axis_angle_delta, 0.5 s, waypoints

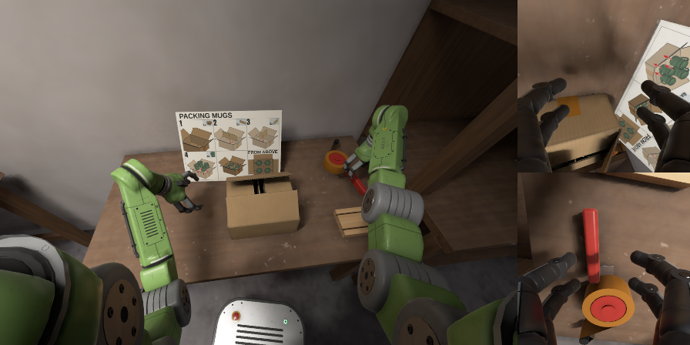R 643 -350 106, 0 -1 -100, -38 93 0, 62, tips 18 -39 146, 18 39 146, -18 39 146, -18 -38 147. L 470 275 122, 40 -24 -89, 89 31 32, 87, tips 18 51 147, 18 -51 147, -18 -51 147, -18 51 146. Base. Head 5 52. Camera 109 6 737, 61 5 -79, 9 -100 0

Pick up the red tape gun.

right position: 0.0 0.0 -1.0; gripper: 6.2; thumb: 0.0 0.0 0.0; index: 0.0 0.0 0.0; middle: 0.0 0.0 0.0; ring: 0.0 0.0 0.0
left position: 0.0 0.1 -1.0; gripper: 8.6; thumb: 0.0 0.0 0.0; index: 0.0 0.0 0.0; middle: 0.0 0.0 0.0; ring: 0.0 0.0 0.0
base: 0.0 0.0 0.0
head: -0.1 0.0
